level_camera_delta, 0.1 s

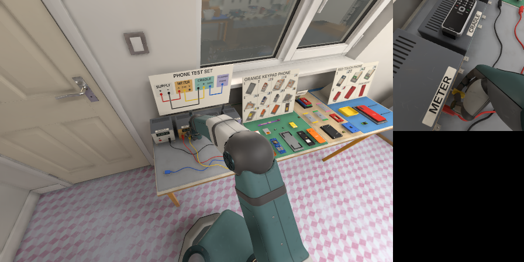R -50 676 476, -67 72 19, 74 66 12, 1, tips 17 34 106, 19 55 108, 7 45 63. Base. Head 46 52. Camera 696, 0 79 62, 100 0 0

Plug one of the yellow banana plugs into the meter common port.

R497499508500500500499t503513493i504482488m500500500
